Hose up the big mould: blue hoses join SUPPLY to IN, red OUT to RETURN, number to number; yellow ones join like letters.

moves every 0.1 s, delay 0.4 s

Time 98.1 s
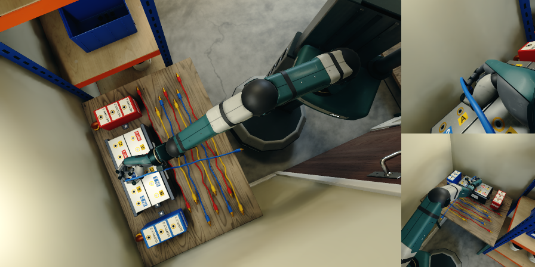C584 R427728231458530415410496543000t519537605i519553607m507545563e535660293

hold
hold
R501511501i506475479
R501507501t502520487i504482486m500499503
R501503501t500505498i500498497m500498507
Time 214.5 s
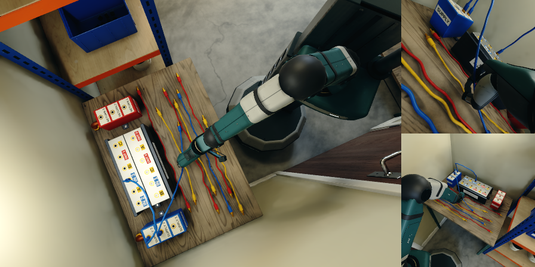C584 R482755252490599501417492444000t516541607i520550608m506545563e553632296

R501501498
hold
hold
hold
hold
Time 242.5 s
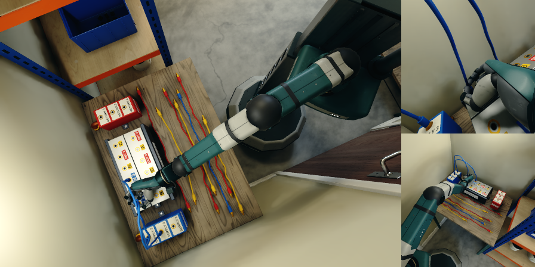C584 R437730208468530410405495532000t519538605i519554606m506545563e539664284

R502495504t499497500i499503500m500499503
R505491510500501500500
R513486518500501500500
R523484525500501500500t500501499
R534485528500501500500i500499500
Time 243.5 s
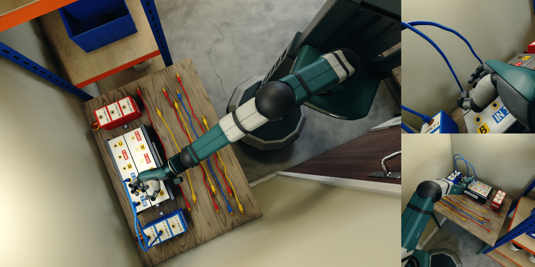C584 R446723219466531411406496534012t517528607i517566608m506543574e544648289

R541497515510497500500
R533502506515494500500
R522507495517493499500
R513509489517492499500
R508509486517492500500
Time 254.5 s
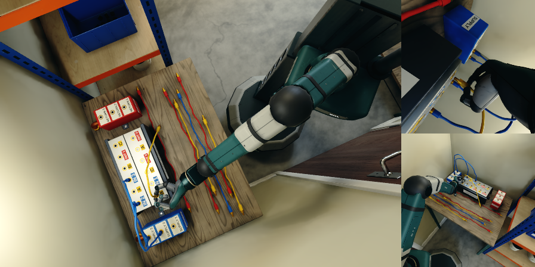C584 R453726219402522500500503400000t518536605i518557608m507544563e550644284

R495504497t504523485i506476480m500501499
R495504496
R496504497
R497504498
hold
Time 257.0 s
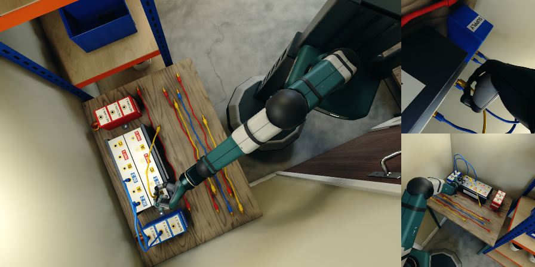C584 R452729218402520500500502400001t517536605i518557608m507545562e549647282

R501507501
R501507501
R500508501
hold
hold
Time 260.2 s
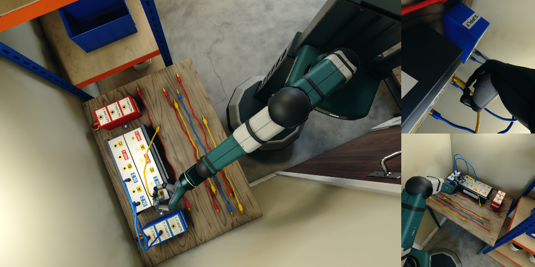C584 R452726218402521500500502400000t517535607i519554609m507544574e550645283

Rt505528478i507475477m500500497
Rt505529478i507474476m500500497
R500501500t505529477m500500497
R500502500i507473475m500500497
R500503500499500499500
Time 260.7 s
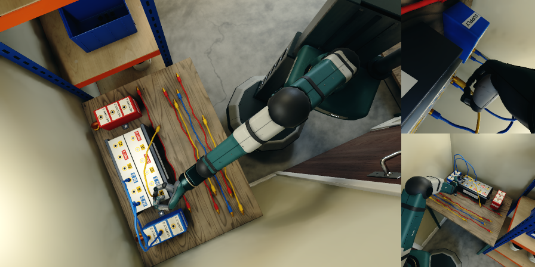C584 R452726218402521500500502400000t517537606i519552608m507544571e550645283

R500504500t506529476m500500497
R500507500
R500512500
R500517500i508472474m500501498
R500522500501500499500
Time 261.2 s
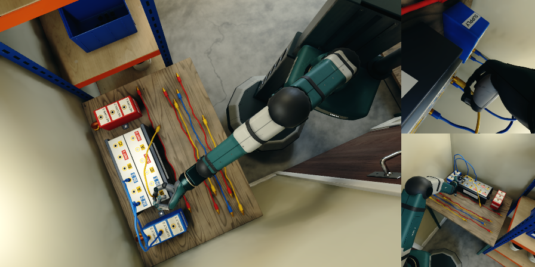C584 R452726218402521500500501400000t517538606i519553608m507544566e550645283

R500522500
R500522500
hold
hold
R500521501
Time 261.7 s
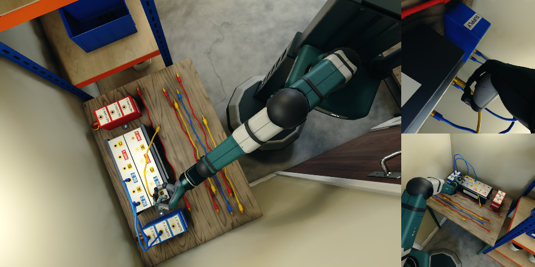C584 R452727218402520500500500400000t517538606i519553609m507544563e549647282

R500516501t505526481i506475478m500500501
R500510501t503513491i503489490m500499505
R499505501t501496499i499507498m499501508
R499500501t501490501i499512499m499499510
R500499500t501488503i498513500
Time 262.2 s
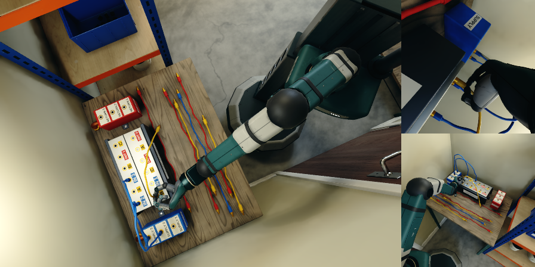C584 R453728218402520500500500400000t517538606i519553609m507545563e549648282

R501498500t501491502m500499504
R505495500t500497499i500503500
R511492501500499500500i500499500
R521487506
R530483512500499501500t500501500
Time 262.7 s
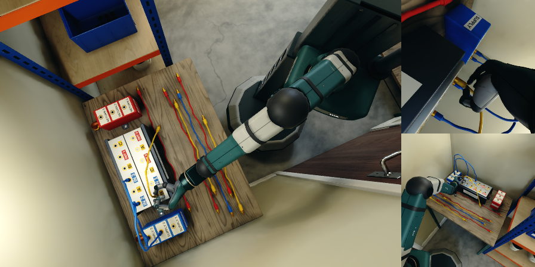C584 R452728218402522500500501400008t517531607i518563607m506544573e549646283

R536481520500499501500
R538482527501500500500
R535483535503501498500
R528485540506502497500
R513487545510504496500
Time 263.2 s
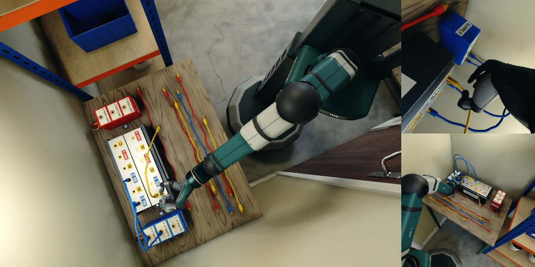C584 R459723220402522499501501400012t518528606i517566608m506543574e554638285

R499491548513505494500
R490499548515506492500
R486509546515505491500
R484520543515505491500
R484529540513504491500
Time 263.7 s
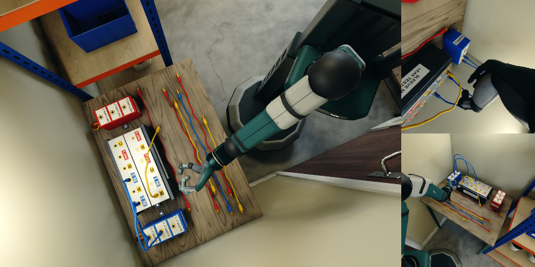C584 R476714239403524502500510400011t518528606i517566608m506543574e566622296

R486536537511504492500
R488539533510503492500
R487541530509503492500
R486542527508503493500
R486539522506502495500
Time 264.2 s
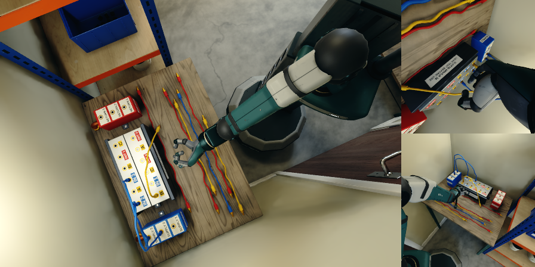C584 R470721262408536518495535407011t518528606i517566608m506543574e565619304

R487534515504502497500
R488526509
R491518504501501499500
R495509501
hold
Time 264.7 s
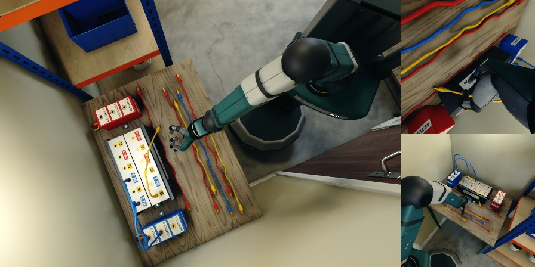C584 R464742277414543528496550413011t518528606i517566608m506543574e552629304

hold
hold
R495505504499502501500
R490509508498503501500
R484511511499504501500
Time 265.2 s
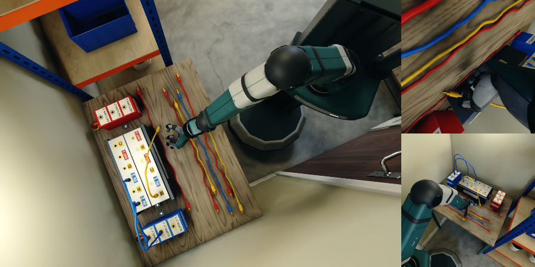C584 R460751279415544530496551414011t518528606i517566608m506543574e546635303

R482509510499504501500
R482506508
R484503505500502500500
R488501502
R492500501
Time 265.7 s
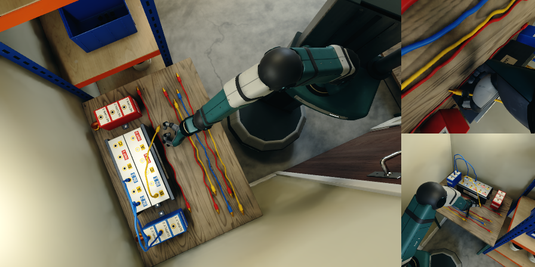C584 R455754282416544533492550414011t518528606i517566608m506543574e543638304

hold
hold
hold
Rt500504500i501495500
hold
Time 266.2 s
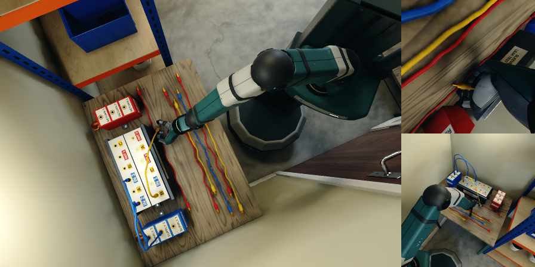C584 R448755284417544535489549414011t518528606i517566608m506543574e540642305

Rt500504500i501495500
Ri500495500
Rt500502500i500495500
Rt500498500i500495500
Rt501507495i502492495m500500499
Rt502518489i504484488m500500497
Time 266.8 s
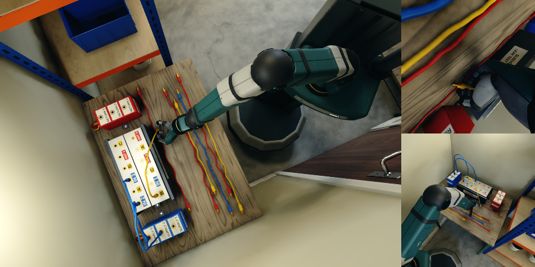C584 R448755284417544535489549414005t518532607i518561608m506543574e540642305

Rt503526483i505479483
Rt503527482i505478483m500500497
Ri505477483m500500497
Rm500500497
R500502499m500500497
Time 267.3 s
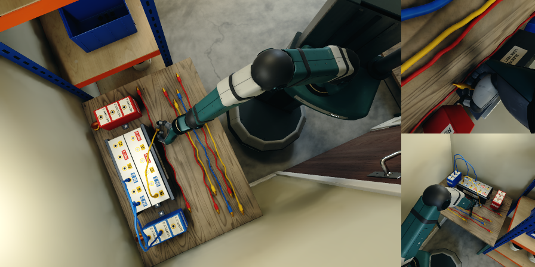C584 R448755284417543535489549414002t518533606i519556607m506543572e540642305

Rm500500497
hold
Rm500500497
R500499500
R500492500
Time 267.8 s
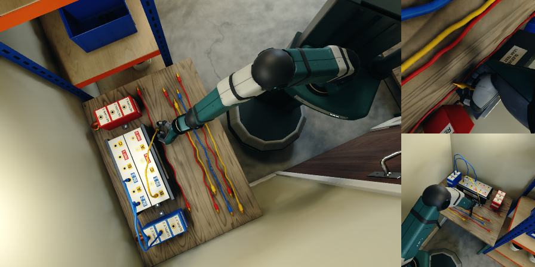C584 R448755284417543535490550414001t518534607i519557608m506544568e540642305

R502481499499501501500m500501498
R505469499497501501500t503522485i505479484
R514462498495503501500t502518488i504482487m500501498
R526462497491505502500t501514491i503485490m500501498
R534465495487506502500t501515491m500501499
R536468493485507502500t502518489i504482488
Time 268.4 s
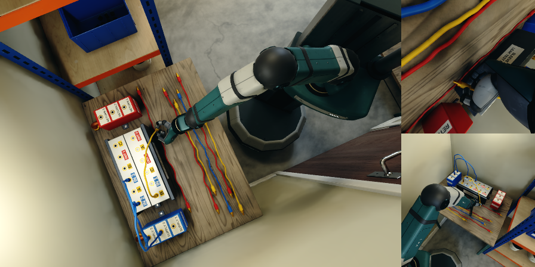C584 R449751284417543535489549414000t518535606i519557608m506544564e542639306

R531471490484506502500t502521487i504480486
R522475486483506502500t503523484i505478483m500500501
R509478480483505502500t503525482i506477481
R496482474483505501500
R485484470483504501500
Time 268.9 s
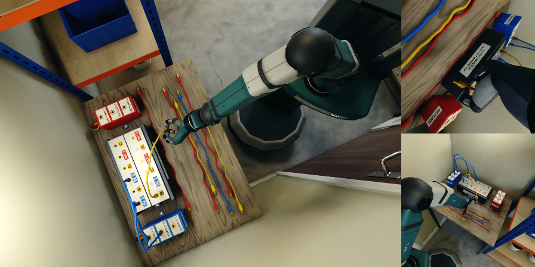C584 R462733282419547534480532407001t518534606i519557608m506545562e556624308

R476488467484504501500
R468491468488503501500
R460497471493502500500
R455501475497501500500
R453503477
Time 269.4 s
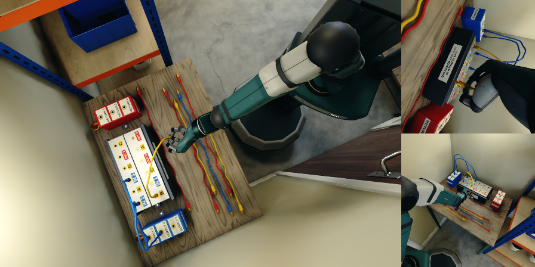C584 R465722271420554526470503405001t519535606i519557608m506545563e563620307

R453503478
R453503479
R456504480
R462507483
R471509486
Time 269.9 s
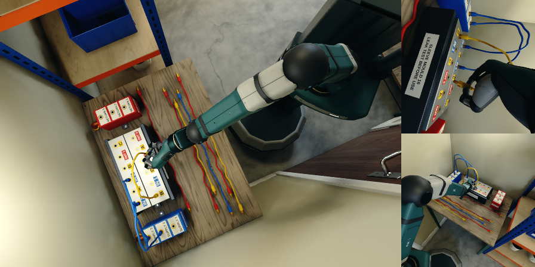C584 R444720257421558522467491406001t519535606i519557608m506545563e552630301

R479509490
R488507494
R495504498t503527481i506475481
hold
R500500500
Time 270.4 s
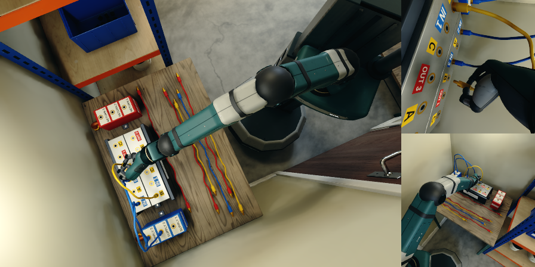C584 R423723247421558522467491406001t519535606i519557608m506545563e540647296

hold
hold
hold
hold
hold
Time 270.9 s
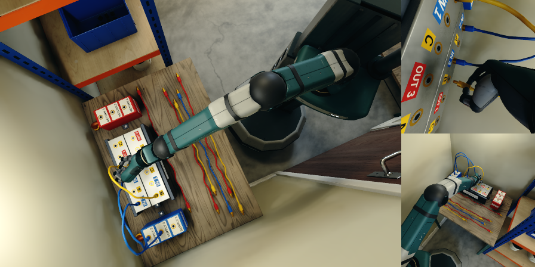C584 R420725246421557522467491406001t519535607i518557608m506545563e538651295

hold
R500503501499501500500
R500506501498501499500
R500507501
R500506501499501499500
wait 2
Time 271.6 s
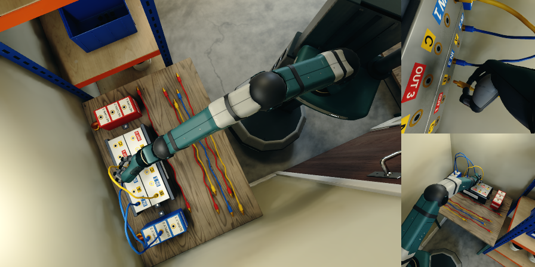C584 R420725246421557522467490406001t519535607i518557608m506545563e538652295

hold
hold
R500503501
R499505501
R497505500
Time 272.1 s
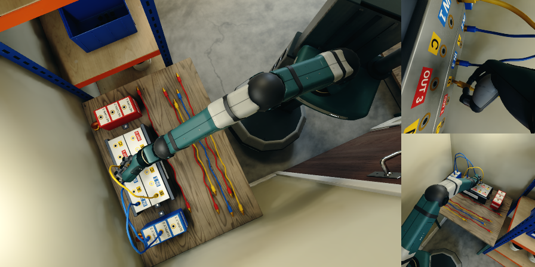C584 R420728246422559522466489407001t519535607i518557608m506545563e538653295

R496504500
R495504499
R495502499
R494502499
R494503499
R498503499
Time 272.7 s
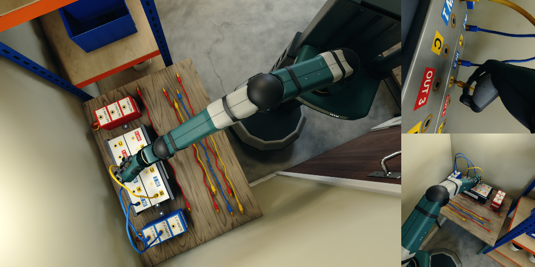C584 R419729245422559522466489407001t518535607i518557608m506545563e537654294

R502503500
R503504501
R505505501500500500500t505527480i506474480
R506506500
R506507500
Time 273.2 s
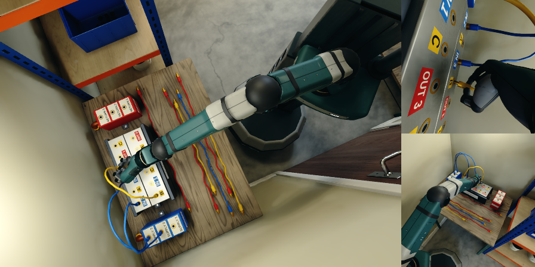C584 R418729245422559521466489407001t517535607i519556608m506545563e537656294

R504507500
hold
Rt506528479i507473479
hold
hold
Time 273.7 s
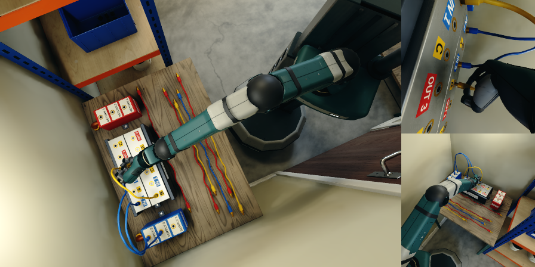C584 R420729244422559521466488407001t516535607i518557609m506545563e537654294

hold
hold
hold
R501507500
R501508500
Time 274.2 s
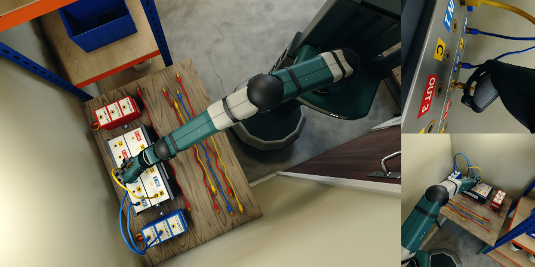C584 R421730244422559520466487407001t515535607i518557609m506545563e537654294

R503508500
R504509501
hold
R502509500
R501508500
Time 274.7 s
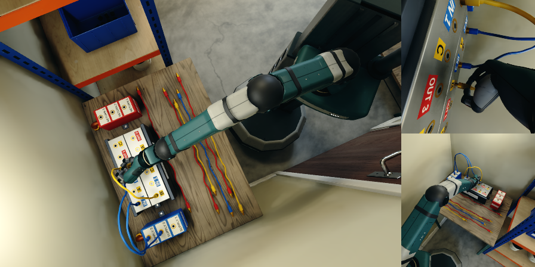C584 R421730244422559520466487407001t515535607i518557609m506545563e537654294

hold
hold
hold
hold
hold
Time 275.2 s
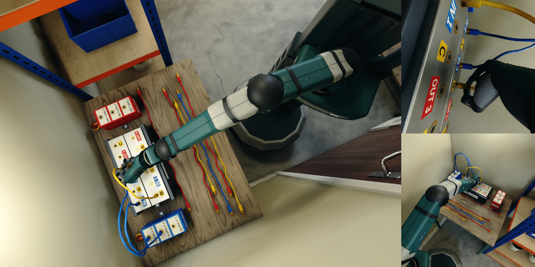C584 R421730244422559520466487407001t515535607i518557609m506545563e537654294

R501507501502499500500t506527480i507474479
R501506501t504519488i504482487m500499503
Rt503505497i501497495m500498507
R501505501t502495499i499507498m500500508
R500503501503499500500t502494500i499508499m500499509
R499499500504498500500t501494500i499507500m500500506
R498494500505498500500i499505500
R497491501506498499500t500499500
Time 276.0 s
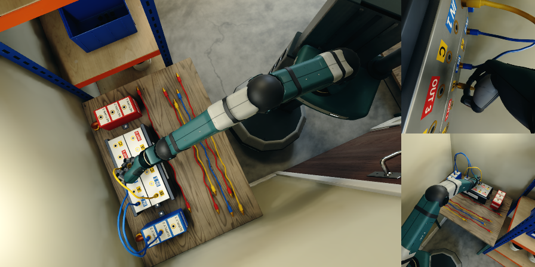C584 R421730244422559520466487407001t516535607i518557609m506544565e537654294

R497490500505498499500t500501500i500504501
R497490500503499500500
R498492500502499500500
Ri499502501
hold
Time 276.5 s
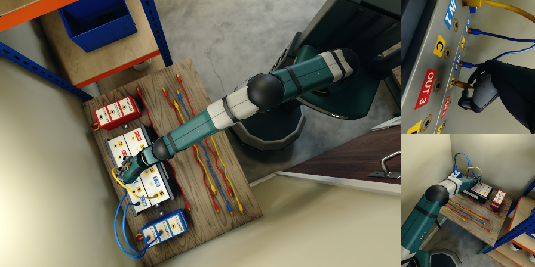C584 R421729245423559522467493406010t518529607i518564607m506544574e538653294

Ri499501500
Ri499500500
hold
Ri500499500
Rt500504500i501495500
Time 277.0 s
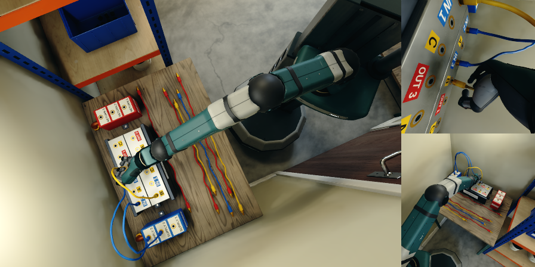C584 R420727245422559523469497405010t518530607i517566608m506544574e538653294

Ri501495500
Ri501495500
Rt500502500i501495500
Ri500495500
R500500501500500500500t500498500i500495500
Rt500496500i500495500
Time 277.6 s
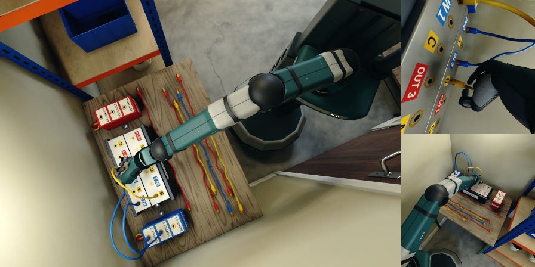C584 R420726245422559523469497405005t518532607i518562608m506544574e538653294

Ri501495500
Ri501494499
Ri501495499
Rt500501500i500497499
Rt501509496i502493495m500500499
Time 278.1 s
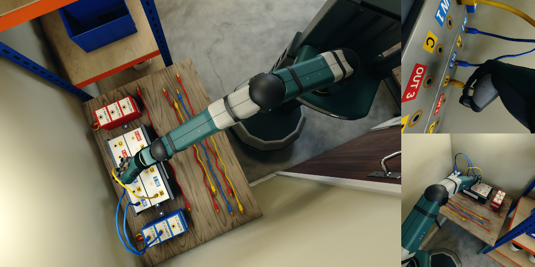C584 R420726244422559523469496405002t518533607i519555608m506544574e538653294

Rt502519490i504485488m500500497
Rt504528481i506477478
Rt504529479i507475475m500500497
Ri507474476
Rt504526483i506477480
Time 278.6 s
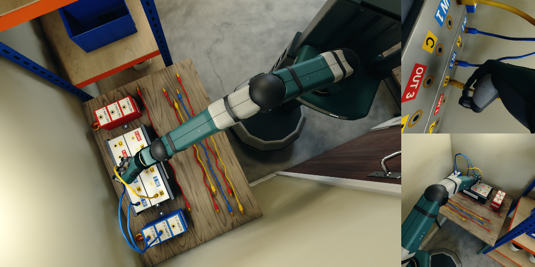C584 R420726244423559523469496405000t518532606i519550608m506544574e538653294

Rt502515492i503489491m500499500
Rt500502499i499505499m500500502
Rt500498500i499509500
Rt500497501i499510501m500500502
Ri499509501m499500502
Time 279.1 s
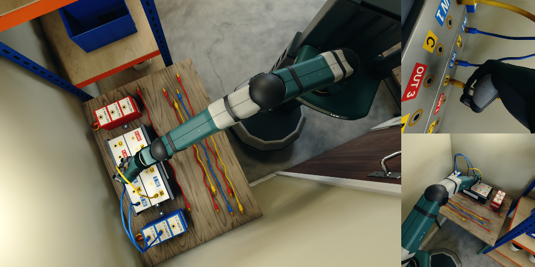C584 R420726245423559523469496405000t518535606i519551607m506544571e538653294

Rm499499502
hold
hold
R500501500m500500501
Ri499500500
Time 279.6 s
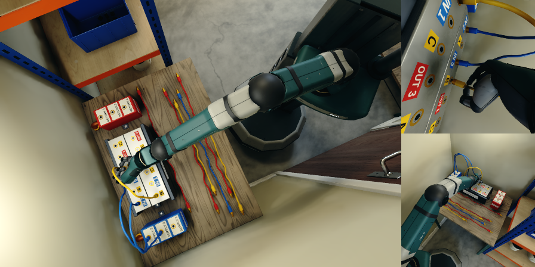C584 R420726245422559523469497405004t517533606i518561608m506544574e538653294

Ri499499500
Rm501500501
Ri500499500
Ri500498500
Rm500501500
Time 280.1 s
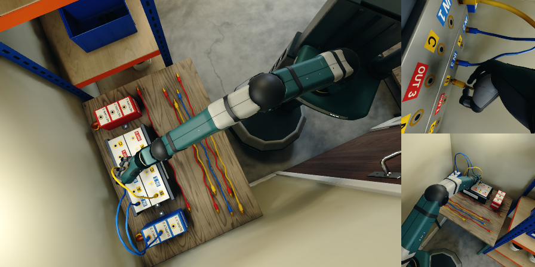C584 R420726245422559523469496405005t517533607i518563608m506543575e538653294

hold
Rt500504500i500495500
Ri501495500
Ri501495500
Rt500501500i501495500
Rt500497500i500495500
Rt500497499i500495499
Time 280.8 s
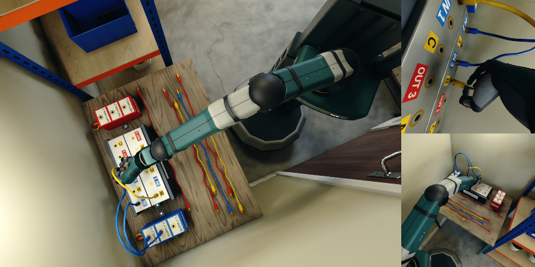C584 R420727245422559523469496405003t518533607i518560608m507544574e538653294

Rt501507496i501493496m500500499
Rt503520488i504484488m500500497
Rt504529479i506477479
Rt505530478i507476478m500500497
Rm500500497
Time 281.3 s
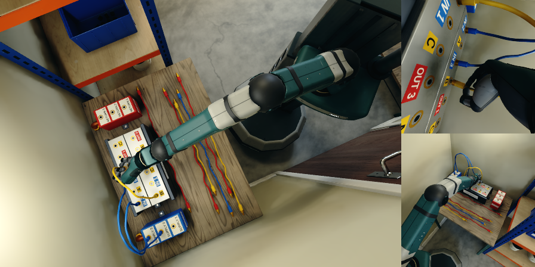C584 R420726244423559523469496405000t517533607i519553608m507544575e538653294

Ri507475478m500500497
Rt505529477m500500497
Ri507474477m500500497
Rm500500497
Rt505529477m500500497
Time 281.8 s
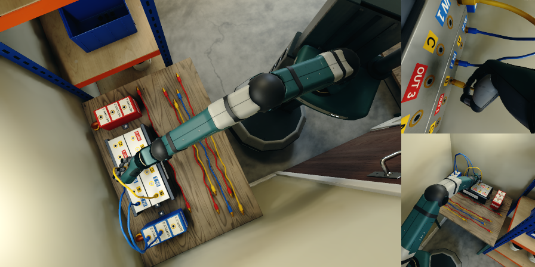C584 R420726245423559523469496405000t518537606i519552607m507544571e538653294

Rm500500497
Rm500500497
Rm500500497
Rm500501498
hold
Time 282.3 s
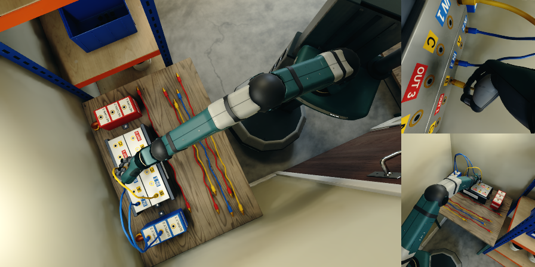C584 R420726245422559523469496405000t517537606i519553607m507544567e538653294

hold
R500503500
R501504500
R501506500
R501509500
R500513500
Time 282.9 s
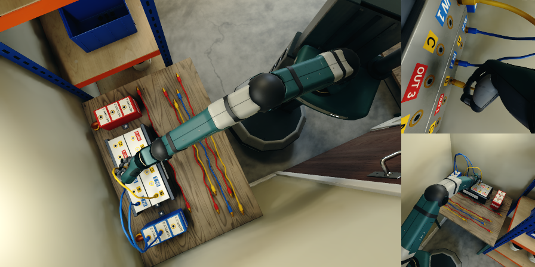C584 R420726245422559523469496405000t517537606i519553607m507545563e538653294

R500518500
R500522501
R500525501t505529477
R500522501
hold
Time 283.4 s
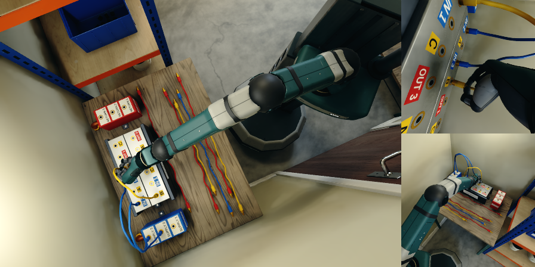C584 R420727244422558523469495405000t517537606i519553607m507545563e538653294

hold
R500522502
hold
hold
R500519502t505526481i506476481m500499501
